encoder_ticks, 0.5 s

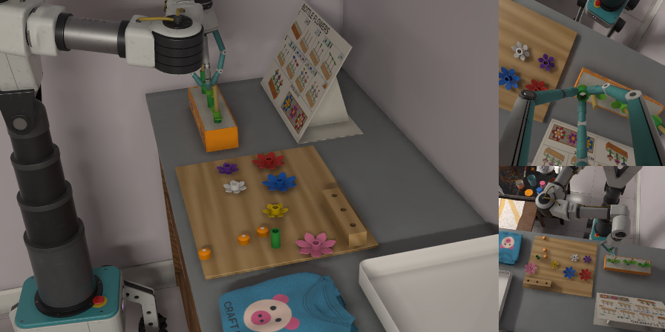R joints 83 20 -82 117 85 -98 5, 461 49 1002, 0 -1 -100, 0 100 -1, 15, tips 0 -13 199, 14 8 199, -11 7 199. Torso joints 409. Base. Camera 401 -1555 1709, 8 85 -52, 99 -13 -5
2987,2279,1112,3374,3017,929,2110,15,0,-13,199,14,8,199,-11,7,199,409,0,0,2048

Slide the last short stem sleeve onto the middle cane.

3001,2067,1106,3174,3002,935,2121,0,0,-4,196,0,0,194,1,0,194,409,0,0,2048
